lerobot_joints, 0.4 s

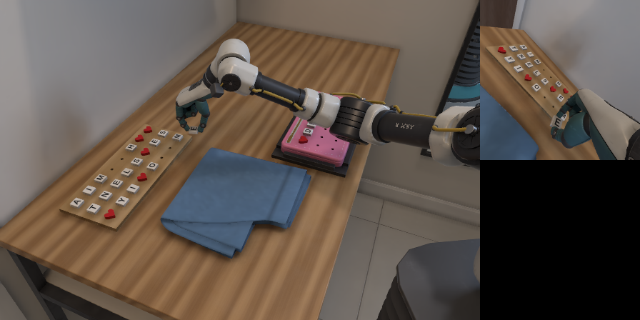R joints 34 57 84 49 -77 8, 534 -588 96, 0 0 -100, 97 -25 0, 10, tips 15 29 124, 15 64 125, 6 45 63, -10 43 56, -22 42 51. Torso joints 259. Base. Camera 496 267 710, -7 -76 -65, -100 10 0
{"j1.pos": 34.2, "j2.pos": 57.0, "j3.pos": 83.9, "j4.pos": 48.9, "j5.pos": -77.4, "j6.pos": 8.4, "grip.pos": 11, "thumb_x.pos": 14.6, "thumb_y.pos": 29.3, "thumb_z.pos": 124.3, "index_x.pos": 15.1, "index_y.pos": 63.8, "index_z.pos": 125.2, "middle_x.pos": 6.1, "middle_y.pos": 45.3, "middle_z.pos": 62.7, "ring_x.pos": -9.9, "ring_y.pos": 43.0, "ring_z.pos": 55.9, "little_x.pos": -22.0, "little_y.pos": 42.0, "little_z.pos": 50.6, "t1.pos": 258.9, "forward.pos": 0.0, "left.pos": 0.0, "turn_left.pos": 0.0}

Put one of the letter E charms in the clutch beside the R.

{"j1.pos": 33.5, "j2.pos": 57.8, "j3.pos": 84.7, "j4.pos": 49.6, "j5.pos": -77.0, "j6.pos": 9.0, "grip.pos": 0, "thumb_x.pos": 15.9, "thumb_y.pos": 37.2, "thumb_z.pos": 122.6, "index_x.pos": 16.4, "index_y.pos": 56.4, "index_z.pos": 123.5, "middle_x.pos": 6.4, "middle_y.pos": 44.9, "middle_z.pos": 62.8, "ring_x.pos": -10.0, "ring_y.pos": 42.4, "ring_z.pos": 56.2, "little_x.pos": -21.7, "little_y.pos": 42.0, "little_z.pos": 50.5, "t1.pos": 259.0, "forward.pos": -83.6, "left.pos": 9.5, "turn_left.pos": -6.8}
